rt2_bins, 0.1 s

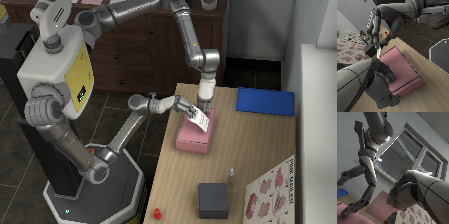R 567 40 912, 85 -4 -53, 53 -2 85, 0, tips 18 45 134, 23 56 135, 6 56 135, -12 52 132. L 601 150 835, 0 13 -99, 0 99 13, 42, tips 14 -22 134, 25 -80 135, 7 -81 136, -11 -79 131. Base. Camera 777 -1094 2259, -17 63 -76, 98 19 -6

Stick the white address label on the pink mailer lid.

0 129 128 129 128 128 126 255 128 128 128 128 128 128 128 128 128 128 128 128 132 125 145 128 128 128 151 128 128 128 128 129 128 127 128 128 128 128 128 128 128 128
